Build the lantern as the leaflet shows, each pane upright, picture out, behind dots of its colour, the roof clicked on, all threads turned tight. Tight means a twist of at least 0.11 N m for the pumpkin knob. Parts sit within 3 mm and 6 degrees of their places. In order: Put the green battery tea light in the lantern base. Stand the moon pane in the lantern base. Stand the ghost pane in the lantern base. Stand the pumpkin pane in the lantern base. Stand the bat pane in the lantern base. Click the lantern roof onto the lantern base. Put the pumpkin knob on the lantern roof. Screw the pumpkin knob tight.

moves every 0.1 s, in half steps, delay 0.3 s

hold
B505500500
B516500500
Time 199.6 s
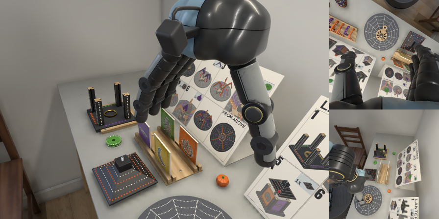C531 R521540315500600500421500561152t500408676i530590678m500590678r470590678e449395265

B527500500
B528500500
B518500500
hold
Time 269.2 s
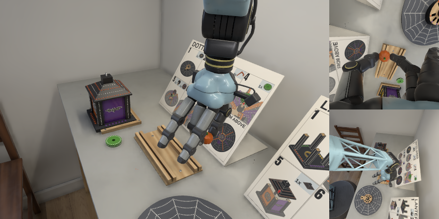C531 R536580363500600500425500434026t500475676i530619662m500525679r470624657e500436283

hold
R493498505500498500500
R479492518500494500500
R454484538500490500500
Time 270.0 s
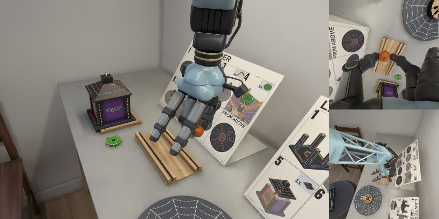C531 R530577369500600500429500430026t500475676i530619662m500525679r470624657e498435285

R395464588500474500500
R395464588500474500500
R395464586500474502500
R395466588500476502500
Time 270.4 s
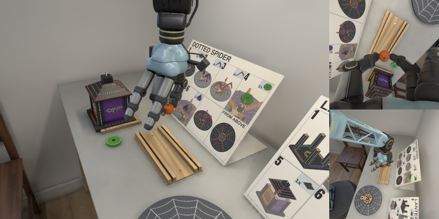C531 R509570386500600500441500419026t500475676i530619662m500525679r470624657e491431295

R395466588500476500500
R395466588500476500500
R393466588500474500500
R400470583500476500500
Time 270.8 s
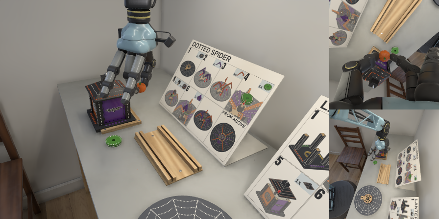C531 R488563404500600500457500410026t500475676i530619662m500525679r470624657e484431306

R409478575502478500500
R428494559502482500500
R453510540502488502500
R476516521500494502500
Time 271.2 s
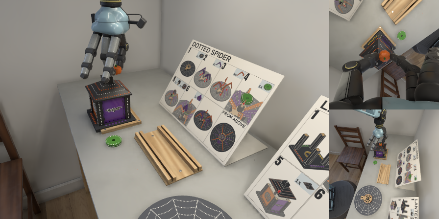C531 R467557422500600500473500404026t500475676i530619662m500525679r470624657e476433319

hold
hold
hold
hold
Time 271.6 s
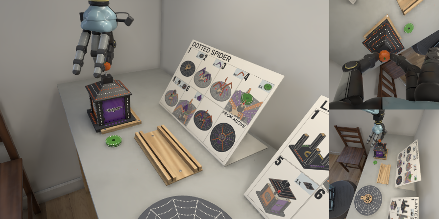C531 R458558429500600500481500402026t500475676i530619662m500525679r470624657e472437327

R500508502498500500500
R501514504496500501500
R501516504
R502510502
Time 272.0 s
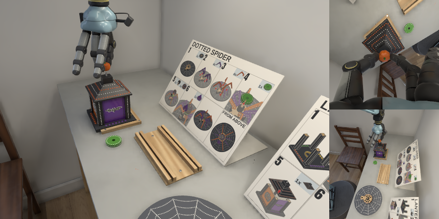C531 R458558429499600500480500402026t500475676i530619662m500525679r470624657e472437327

R500508500
R500508500
R500506500
hold
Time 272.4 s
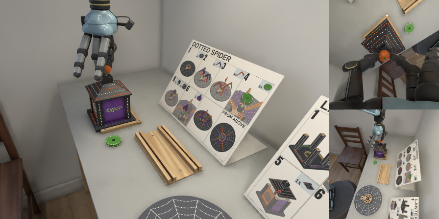C531 R458561430499600498480498402026t500475676i530619662m500525679r470624657e472439329

hold
hold
R500504500
R500506500
R500508500
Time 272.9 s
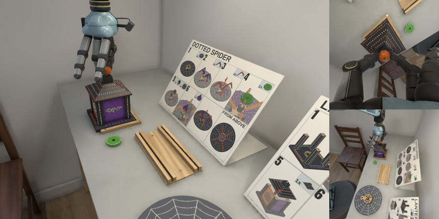C531 R458562430499600498480498402026t500475676i530619662m500525679r470624657e472440329

R500506500498506500500
R500504500498532500500
R500504500500564500500
R502502498500586500500
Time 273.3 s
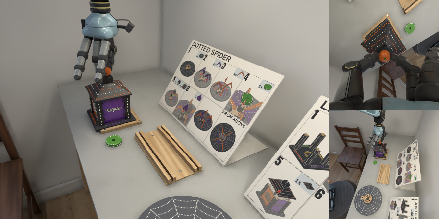C531 R458563430499600498480498402026t500475676i530619662m500525679r470624657e472441330

R502502498500596500500
R502502498500600500500
R500502498500602500500
R500502498500602500500
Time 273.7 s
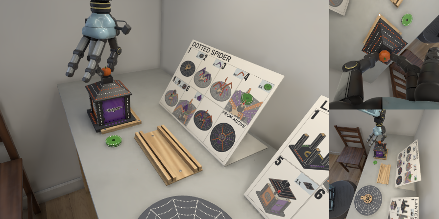C531 R458563430498600498446498416026t500475675i530619662m500525679r470624657e468438330

R500502498500602500500
R500502498500602500500
R500502498500600500500
R500502498500600500500
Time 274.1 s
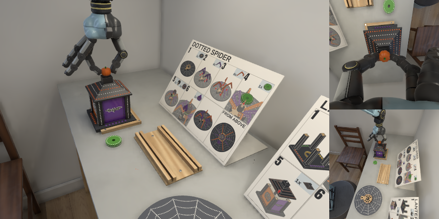C531 R458563430498600500404498472026t500475675i530619662m500525679r470624657e461433332

R500502498500600500500
R500502498500600500500
R500502498500600500500
R498502498500600500500
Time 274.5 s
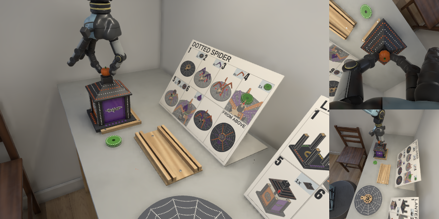C531 R458563430498600502409498542026t500475675i530619662m500525679r470624657e452428334

R498502498500600500500
R498502500500600500500
R498502500500600500500e456498515
R498502500500600498500
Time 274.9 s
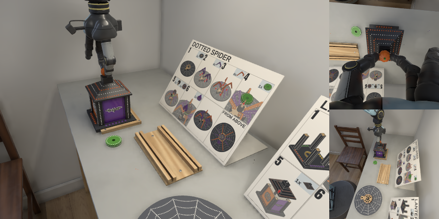C531 R458563429500600503459497591026t500475675i530619662m500525679r470624657e442425336

R498502500500600498500
R498502500500600500500
R498504500500600500500
R498502500500598500500
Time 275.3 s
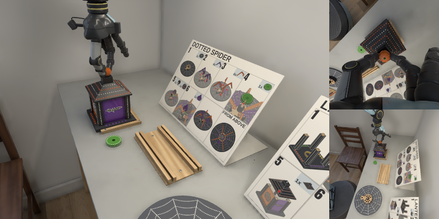C531 R458563429502600502528497596026t500475675i530619662m500525679r470624657e432424339

R498502502500598498500
R500504502500600498500
R500502502500604498500
R500502502500604500500
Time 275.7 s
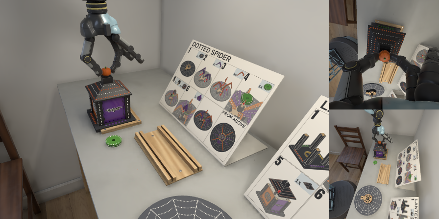C531 R457563430502600500584498554026t500475675i530619662m500525679r470624657e423425342

R500504500500604500500
R500502500500604498500
R500502500500602498500
R502504500500600498500
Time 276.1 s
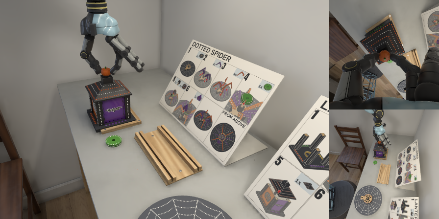C531 R457563430502600498599498484026t500475675i530619662m500525679r470624657e413428346

R502502500502600500500
R502502500500600500500
R502502500500600498500
R502502500500596498500
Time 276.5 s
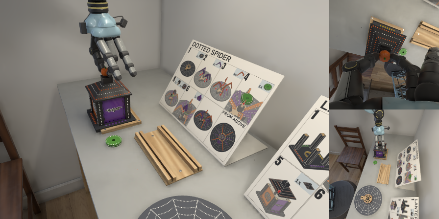C531 R457563430501600497563497423026t500475675i530619662m500525679r470624657e405431349

R502502498500586500500
R502502498500560500500
hold
hold
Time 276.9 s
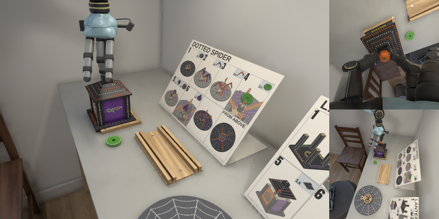C531 R457563430499600498498498400026t500475675i530619662m500525679r470624657e398435352

hold
Rt500500501i500501499m500498500
R502500500t500500501m500499500
R502498500500500500500t500500499i500501500m500501500
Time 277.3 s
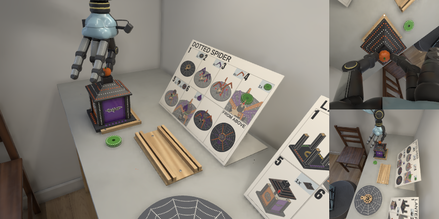C531 R457563430499600498472498404026t500475675i530619662m500525679r470624657e396436353

R502498500500494500500t500500499
R500498498500468500500t500499499
R500498498502436500500i500500501m500501500
R500498498502414500500t500496500i500498502m500504500
R500498498502404502500t500494500i500502498m500505499
R500500500502400502500t500494500i500506495m500503499
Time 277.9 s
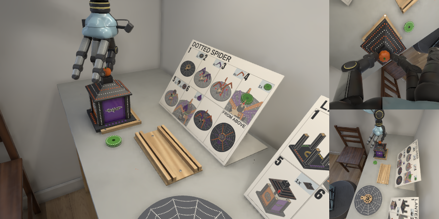C531 R457563430499600498480498402030t500473676i530618662m500527679r470624657e397436353

R502498500502400502500t500497500i500506495
R500498498500400500500
R500498500500400500500t500501500i500504496
R500500500500400502500
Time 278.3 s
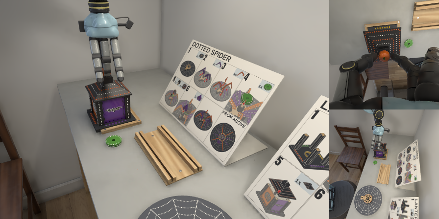C531 R457563430500600499543499410039t500468676i530618663m500530678r470624657e404431349

R500500500500400502500
R500498500500400502500i500505496
R498498500500400502500i500503497
R500500500500400500500i500504496
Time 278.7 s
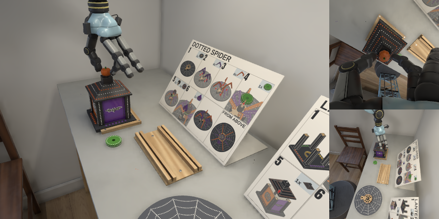C531 R457563430500600500592500460040t500467676i530621660m500530678r470624657e412428346

R502500498500398500500
R500500498500396502500i500501499
R502500498500396502500
R502500500500396502500
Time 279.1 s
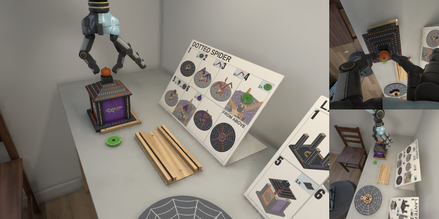C531 R458562430500600500595500530039t500468676i530623658m500530678r470624657e421426343

R500498500500396500500
R500498500500396500500
R500500498500398500500
R500500498500398502500
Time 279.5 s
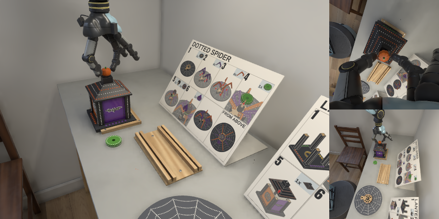C531 R458563430500600500550500587039t500468676i530625657m500530678r470624657e431425340

R500500498500396502500
R500500498500398500500
R500500498500400500500
R500500500500400500500
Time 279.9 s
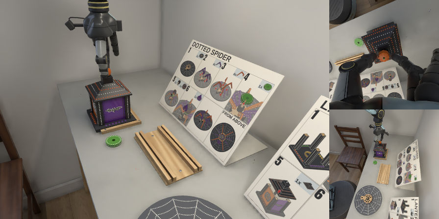C531 R458562430500600500478500598039t500468676i530625657m500530678r470624657e440426338

R502500500500400500500
R500500500500402500500
R500500498500402502500
R500500500500400502500
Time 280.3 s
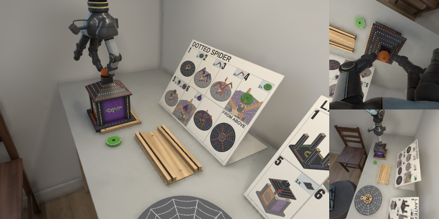C531 R458562429500600500419500559039t500468676i530625657m500530678r470624657e449428335

R502500500500400500500
R500500500500400500500
R500502500500402500500
R502500500502404502500
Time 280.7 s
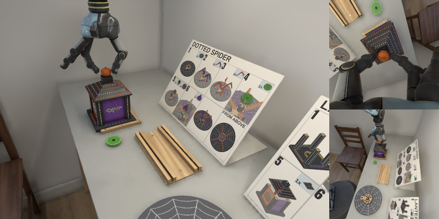C531 R458562429500600500400500492039t500468676i530625657m500530678r470624657e458431332

R500500500502404502500
R500500500500408500500
R500500500500416500500
R500502500500444500500
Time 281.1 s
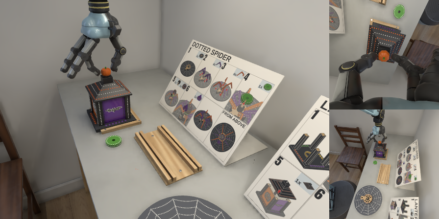C531 R458562429500600500429500429039t500468676i530625657m500530678r470624657e466435330

hold
hold
R500500500
hold
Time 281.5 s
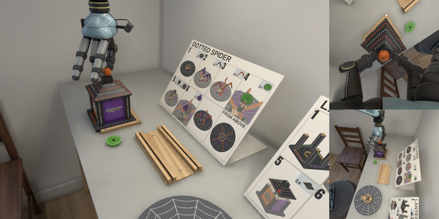C531 R458563429500600500479500402039t500468676i530625657m500530678r470624657e472439328

hold
Rm500499500
Rt500504500m500495500
Rt500507500
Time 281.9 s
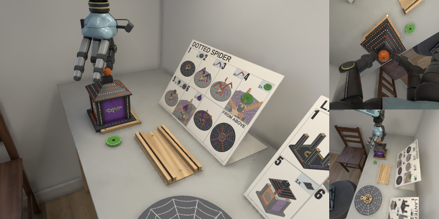C531 R458563429500600500480500402039t500468676i530625657m500530678r470624657e472439328

Rt500504500m500495500
Rt500504500m500495500
Rt500499500m500495500
Rt500501500m500497499
Rt500507498i500496504m500490496r500496503
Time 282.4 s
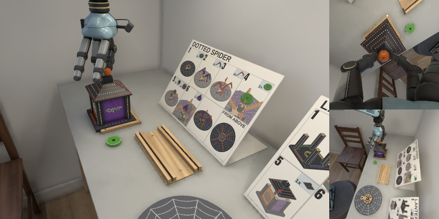C531 R458563429500600500480500402030t500472676i530625657m500525678r470624657e472439328

Rt500512496i500493506m500484493r500493506
Rt500514496i500493506m500481493r500492506
Rt500514496i500492506m500481493r500492506
R500498500500526500500t500513496i500492506r500492506
R500500500500558500500i500492506r500492505
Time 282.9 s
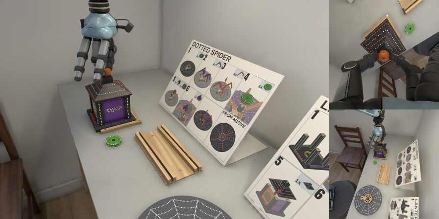C531 R458563429500600500480500402026t500474675i530619662m500523677r470618662e472439328

R500500498500582500500i500492505r500492505
R500500498500592500500i500492505r500492505
R500500498500596500500i500492505r500492505
R500502500498598498500i500492505r500492505
